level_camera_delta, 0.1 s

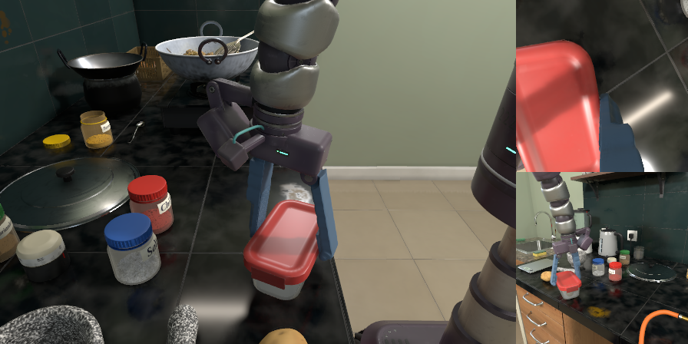R 3 352 423, -11 99 6, -90 -12 42, 99. Camera 1236, 0 51 86, 100 0 0

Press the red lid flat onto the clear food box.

R500497500500500500485
